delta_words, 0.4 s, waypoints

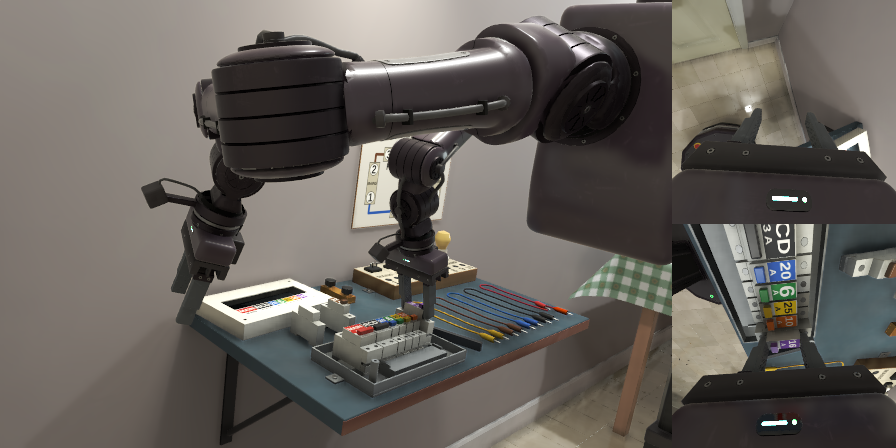R 196 372 1026, 20 96 18, -68 0 74, 43. L -176 301 757, -31 94 12, -35 -23 91, 63. Base. Camera 458, 3 22 97, 99 -12 0

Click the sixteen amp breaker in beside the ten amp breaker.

R right 1 down 11 near 1 tipaway 0 close 13 L right 0 B500500500
